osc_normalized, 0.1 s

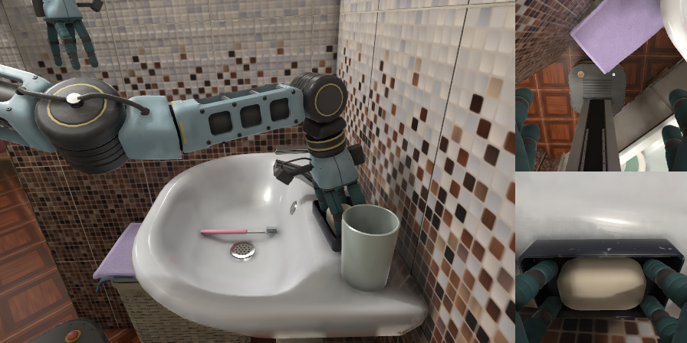R 539 -624 865, 19 -14 -97, 60 80 0, 72, tips 19 -44 131, 19 44 131, -19 45 131, -19 -45 131. L 347 -29 1120, 0 0 -100, 0 -100 0, 112, tips 19 66 131, 19 -66 131, -19 -66 131, -19 66 131. Camera 116 -866 1186, 61 66 -44, 71 -70 -5

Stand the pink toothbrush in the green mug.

[-0.014, 0.007, 0.069, 0.000, 0.000, 0.000, -0.31, 0.000, 0.000, 0.000, 0.000, 0.000, 0.000, 0.000, 0.000, 0.000, 0.000, 0.000, 0.000, 0.000, 0.000, 0.000, 0.000, 0.000, 0.000, -1.00, 0.000, 0.000, 0.000, 0.000, 0.000, 0.000, 0.000, 0.000, 0.000, 0.000, 0.000, 0.000]
